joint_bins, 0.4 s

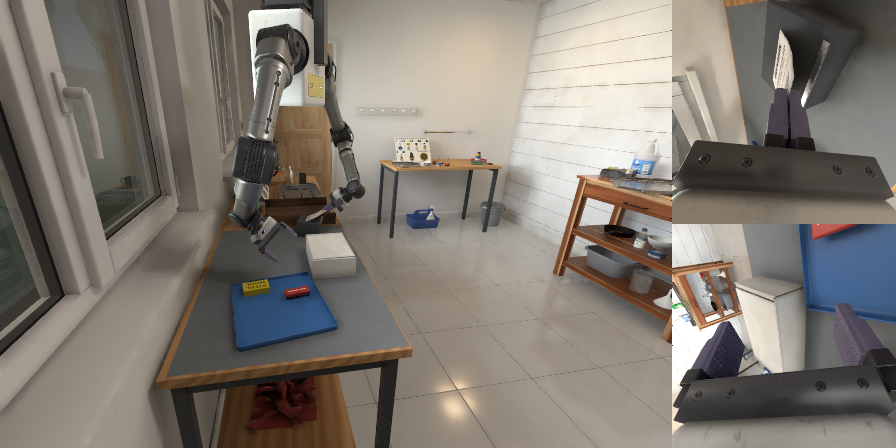R joints 7 45 -122 96 -63 -83 27, 39 -263 147, 74 13 -66, -58 -36 -73, 94. L joints 10 41 -77 87 75 -80 -42, 75 234 132, -80 -11 -59, 58 8 -81, 0. Torso joints 698. Base. Camera 404 -1204 605, -18 92 -35, 98 20 2

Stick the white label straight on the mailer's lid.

128 128 128 128 128 128 128 255 134 119 134 159 130 118 173 1 128 128 128 128
